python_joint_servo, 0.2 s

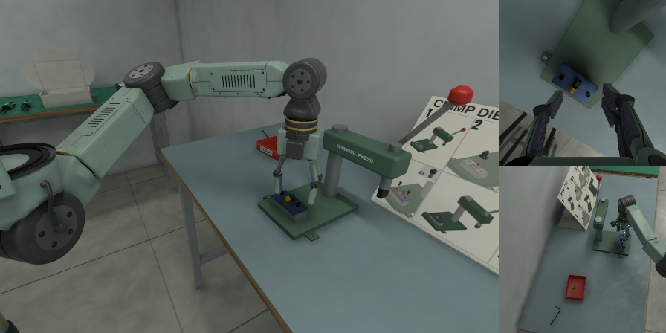R joints -27 112 81 100 67 94 -93, 658 -218 89, 0 0 -100, 29 -96 0, 66. Torso joints 536. Base. Camera 211 -467 416, 67 58 -47, 65 -76 -1
arm.servo_j([-0.474, 1.956, 1.420, 1.746, 1.166, 1.644, -1.615])
arm.gripper.move(0.066)
torso.move(0.536)
base.move(0.000, 0.000, 0.000)

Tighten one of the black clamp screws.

arm.servo_j([-0.449, 1.953, 1.417, 1.744, 1.168, 1.648, -2.023])
arm.gripper.move(0.026)
